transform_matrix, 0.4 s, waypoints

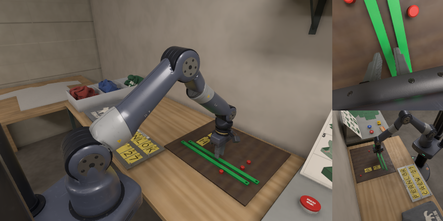R 531 -288 45, -1 0 -100, -92 40 1, 26. Base. Camera -200 -370 625, 80 40 -45, 44 -90 -1
matrix: -0.400 -0.917 -0.007 0.531 -0.917 0.400 0.001 -0.288 0.002 0.007 -1.000 0.045; gripper: 0.026
base: 0.000 0.000 0.000

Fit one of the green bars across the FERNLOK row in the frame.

matrix: -0.400 -0.917 -0.007 0.534 -0.917 0.400 0.000 -0.289 0.003 0.006 -1.000 0.023
